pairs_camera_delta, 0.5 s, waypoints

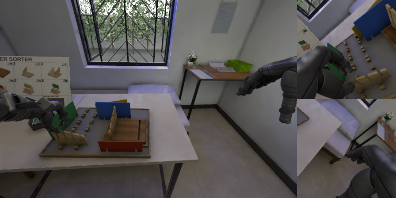R 289 10 293, -3 84 54, -12 -54 83, 96, tips 15 -12 123, 21 106 124, 4 106 125, -13 107 122, -28 104 102. L -321 99 410, -4 81 59, 6 59 -80, 18, tips 15 -30 124, 24 -63 125, 6 -63 125, -10 -40 66, -21 -39 59. Base. Camera 434, 3 -84 -54

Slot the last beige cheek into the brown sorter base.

R: position x=+0 y=+0 z=+0 rotation rx=+0.0 ry=+0.0 rz=-0.1 | L: position x=+0 y=+8 z=+5 rotation rx=-0.1 ry=+2.3 rz=+1.4 grip=+1 thumb thumb_x=+0 thumb_y=+0 thumb_z=+0 index index_x=-1 index_y=+0 index_z=+0 middle middle_x=+0 middle_y=+0 middle_z=+0 ring ring_x=+0 ring_y=+0 ring_z=+0 little little_x=+0 little_y=+0 little_z=-1
